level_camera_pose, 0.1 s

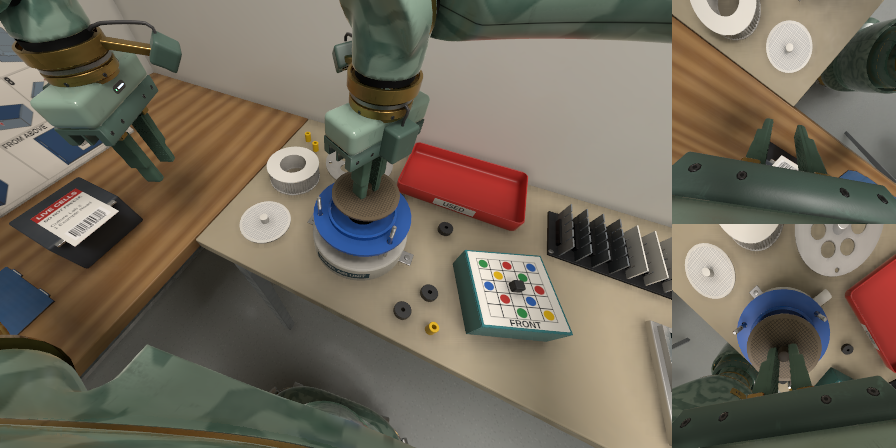R 44 260 245, -1 100 0, 79 1 61, 14. L -253 242 269, 1 100 0, -3 0 -100, 30. Base. Head 17 56. Camera 406, 0 83 56, 100 0 0
R511565311499600500579501561014 L437561317501600500497500400030 B500500500 E500500

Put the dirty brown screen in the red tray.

R513556313499600500578501562006
